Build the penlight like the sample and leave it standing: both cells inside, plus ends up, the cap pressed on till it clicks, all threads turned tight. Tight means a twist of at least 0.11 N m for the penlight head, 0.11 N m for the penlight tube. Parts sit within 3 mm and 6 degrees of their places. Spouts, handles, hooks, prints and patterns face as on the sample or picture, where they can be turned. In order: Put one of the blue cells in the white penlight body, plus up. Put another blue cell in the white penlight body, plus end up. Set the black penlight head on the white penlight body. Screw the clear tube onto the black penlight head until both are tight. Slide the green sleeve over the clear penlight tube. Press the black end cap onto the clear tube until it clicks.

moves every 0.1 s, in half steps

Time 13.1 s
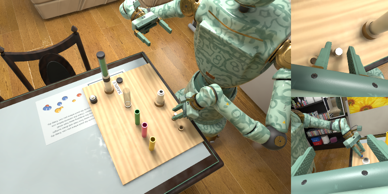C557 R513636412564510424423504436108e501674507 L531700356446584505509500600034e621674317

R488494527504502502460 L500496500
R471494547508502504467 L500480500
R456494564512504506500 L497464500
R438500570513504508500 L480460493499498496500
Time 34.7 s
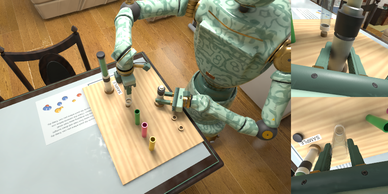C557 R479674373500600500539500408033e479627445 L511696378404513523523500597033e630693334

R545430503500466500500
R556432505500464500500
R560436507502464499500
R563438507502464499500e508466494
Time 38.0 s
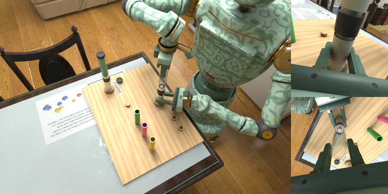C557 R517651377500600500465500406033e483616439 L511696378404513523523500597033e629693334

R500502500500604500500
R498502501500604500500
R500502500500604500500
R500502500500604500500
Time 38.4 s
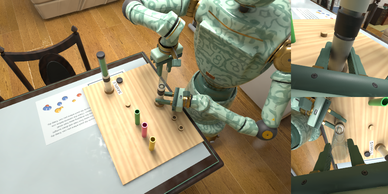C557 R516651377500600500409500459033e483620437 L511696378404513523523500597033e629693334

R500502500500604500500
R500502500500606500500
R500502500500606500500
R498502501500604500500
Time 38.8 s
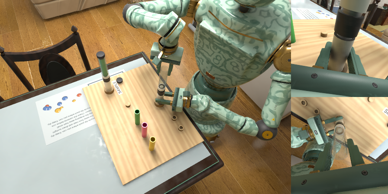C557 R517651377500600500407500536033e483624435 L511696378404513523523500597033e629693334

R500502503500604500500
R501502502500604500500
R500502500501604502500
R500502500503604500500
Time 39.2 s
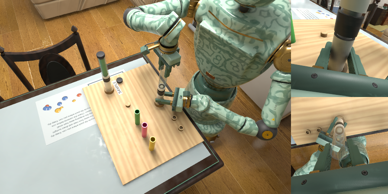C557 R517651377500600500459500591033e484628434 L511696378404513523523500597033e629693334

R500502500502604499500
R501502502500604500500
R501502502500604500500
R500502500502604499500
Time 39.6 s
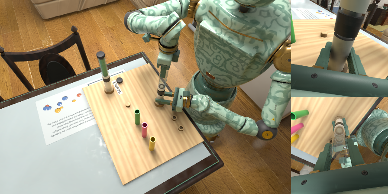C557 R517651377500600500536500593033e484630433 L511696378404513523523500597033e629693334

R500504500502604499500
R501502502500604500500
R501502502500604500500
R500502500500604500500
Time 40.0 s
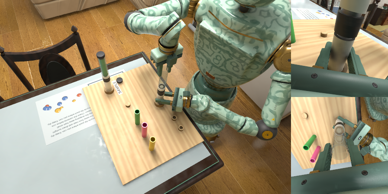C557 R517651377500600500592500540033e484631433 L511696378404513523523500597033e629693334

R500504500502604499500
R500502500500604500500
R500502500501596502500
R498502501500560500500
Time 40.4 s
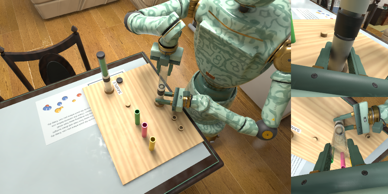C557 R517651377500600500594500466033e484631433 L511696378404513523523500597033e629693334

R498502501500522500500
hold
hold
R500498500500500500500
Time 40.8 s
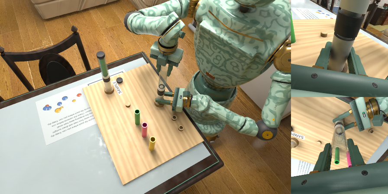C557 R516651377500600500590500457033e484631433 L511696378404513523523500597033e629693334

hold
hold
hold
R501500502501490502510
R501502502501476502509e498488504
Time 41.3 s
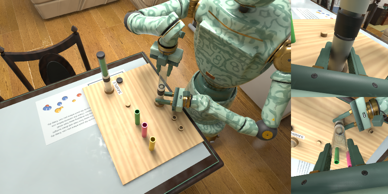C557 R516651377500600500591500459041e484631433 L511696378404513523523500597033e629693334

R501502502500444500500e494472515
R501500502500414500500e491456522
R500498500498400501500
R502498499499398498500
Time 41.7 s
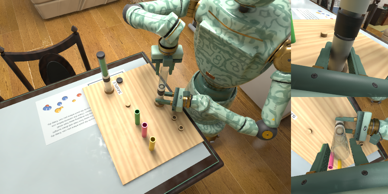C557 R516651377499600500599500516042e483623436 L511696378404513523523500597033e630693334

R500498500500398500500
R501498502498398501500
R501498502500396500500
R500500500500396500500
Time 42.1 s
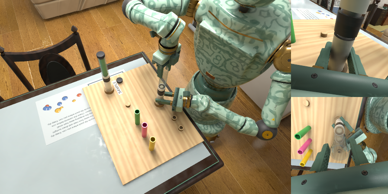C557 R516651377500600501559500581042e483618438 L511696378404513523523500597033e630693334

R500500500500398500500
R501498502500398500500
R501498502499398498500
R500498500497398500500
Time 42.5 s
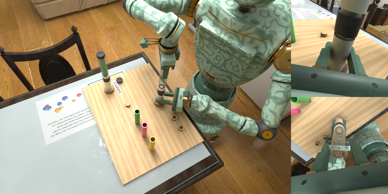C557 R516652377500600501484499599042e483613440 L511696378404513523523500597033e629693334

R500498500498396501500
R501500502500396500500
R501498502500398500500
R500498500498398501500
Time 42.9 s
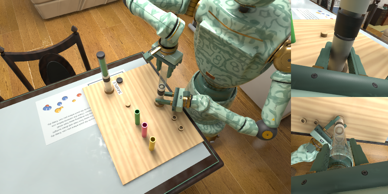C557 R516651377500600501419500558042e484608441 L511696378404513523523500597033e630693334

R502498499498396501500e501492504
R500500500500396500500
R500500500500396500500
R501498502500396500500
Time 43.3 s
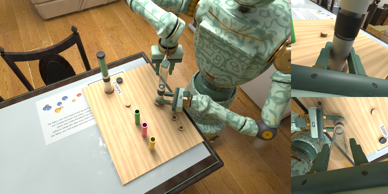C557 R516651377500600500401500483042e485606442 L511696378404513523523500597033e630693334

R501498502500398500500
R500498500500398500500
R502500499500398500500
R503498500500396500500
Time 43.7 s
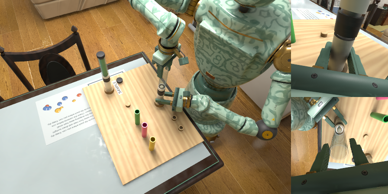C557 R516651377500600501442500419042e486602443 L511696378404513523523500597033e630693334

R501498502500396500500
R500500500499396498500
R500500500499396498500
R501498502498404501500
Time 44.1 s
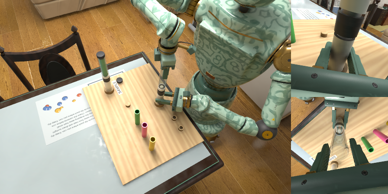C557 R516652377500600500518500402042e486600443 L511696378404513523523500597033e630693334

R501498502498442501500
R500500500500480500500
R500500500
hold
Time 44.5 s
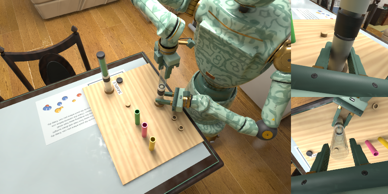C557 R516652377500600500543500410042e487599444 L511696378404513523523500597033e630693334

R501498502500502500487
R500500500500510500500
R500500500500524500500
R501500502500556500500
